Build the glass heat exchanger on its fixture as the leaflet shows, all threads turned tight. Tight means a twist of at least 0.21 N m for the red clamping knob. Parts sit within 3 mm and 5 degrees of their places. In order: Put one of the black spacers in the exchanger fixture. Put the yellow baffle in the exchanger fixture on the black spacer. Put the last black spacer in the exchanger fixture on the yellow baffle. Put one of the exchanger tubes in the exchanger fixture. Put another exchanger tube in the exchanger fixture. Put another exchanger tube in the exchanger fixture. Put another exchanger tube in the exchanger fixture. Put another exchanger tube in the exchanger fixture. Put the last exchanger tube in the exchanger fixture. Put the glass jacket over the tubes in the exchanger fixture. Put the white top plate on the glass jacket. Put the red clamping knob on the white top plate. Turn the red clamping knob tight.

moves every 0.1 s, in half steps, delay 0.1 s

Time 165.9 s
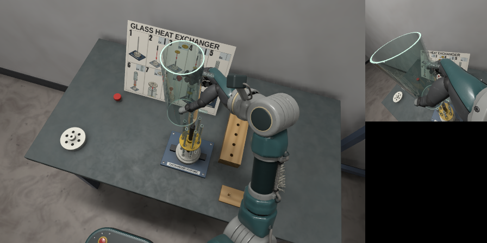C563 R510624331420560503505501600087t515498624i520603625m503597625r487596622l472596606e545657249

R523516492501496498500
R508520497
R499514497
hold
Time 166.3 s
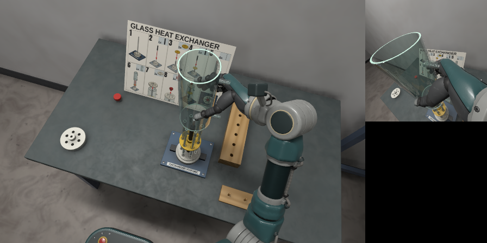C563 R515628330420560501502500600087t515498624i520603625m503597625r487596622l472596606e545658247

hold
hold
R498496499
R498498499
R500508500498500504500
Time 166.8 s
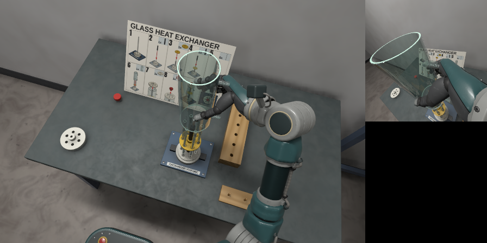C563 R515628330420561501502500600087t515498624i520603625m503597625r487596622l472596606e545658247

R500522500497500507500
R502536501499500508500
R503548499500500506500
R499562497
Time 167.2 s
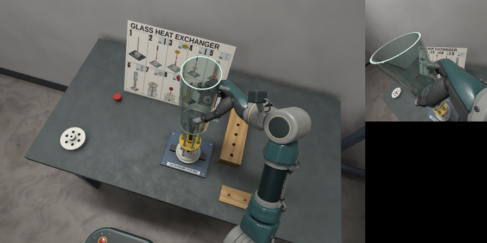C563 R515636330417556501502502600087t515498624i520603625m503597625r487596622l472596606e544663244

R496570498
R496574498
R497576497
R497572497
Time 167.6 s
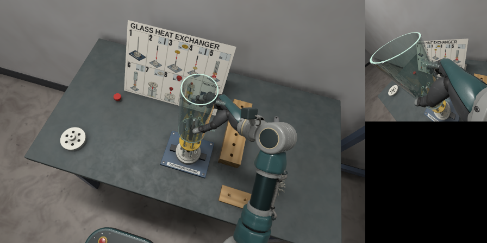C563 R515653330417556501502502600087t515498624i520603625m503597625r487596622l472596606e541671238

R496562498
R498546499
R499528497
R499512497i500488503
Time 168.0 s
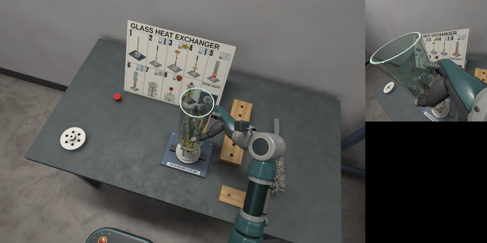C563 R515664330417556501502502600087t515498624i520603625m503597625r487596622l472596606e538676234

hold
hold
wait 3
R497494497
hold
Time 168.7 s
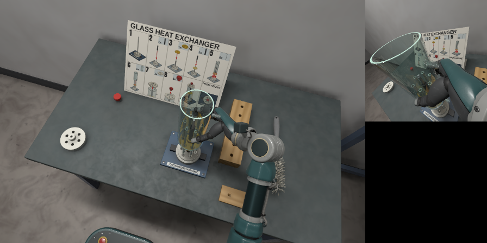C563 R515665330417556501502502600087t515498624i520603625m503597625r487596622l472596606e538676234

hold
hold
R498508499
R498518499
R498526499
